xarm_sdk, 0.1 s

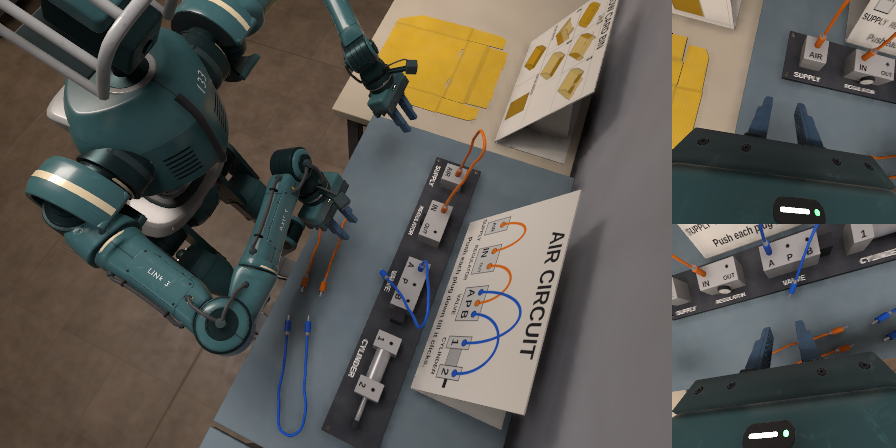R 419 14 998, 49 2 -87, -1 -100 -3, 32. L 436 348 971, 61 -1 -79, -1 -100 0, 32. Base. Camera 604 -342 1836, -22 38 -90, 91 41 -5
right.set_servo_cartesian([418.6, 13.7, 998.5, -177.8, -29.3, -1.9])
right.set_gripper_position(249)
left.set_servo_cartesian([436.3, 347.5, 970.7, -179.9, -37.5, -0.8])
left.set_gripper_position(244)
base.move(0.0, 0.0, 0.0)

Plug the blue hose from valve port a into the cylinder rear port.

right.set_servo_cartesian([446.0, 1.9, 992.1, -170.3, -26.0, -10.6])
left.set_servo_cartesian([436.5, 347.1, 970.8, -179.9, -37.5, -0.8])
